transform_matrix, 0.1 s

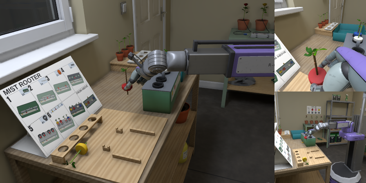R 763 157 185, 63 16 -76, 21 -98 -3, 19, tips 14 20 122, 15 76 123, 7 33 70, -8 29 64, -17 31 56. Camera 338 1007 616, 37 -82 -44, -92 -39 -5
matrix: 0.748 0.211 0.629 0.763 0.143 -0.977 0.157 0.157 0.648 -0.028 -0.761 0.185; gripper: 0.019; thumb: 0.014 0.020 0.122; index: 0.015 0.076 0.123; middle: 0.007 0.033 0.070; ring: -0.008 0.029 0.064; little: -0.017 0.031 0.056

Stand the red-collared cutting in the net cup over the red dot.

matrix: 0.763 0.055 0.644 0.743 0.024 -0.998 0.056 0.106 0.645 -0.028 -0.763 0.195; gripper: 0.004; thumb: 0.015 0.035 0.119; index: 0.016 0.062 0.121; middle: 0.007 0.032 0.069; ring: -0.008 0.028 0.063; little: -0.017 0.031 0.058
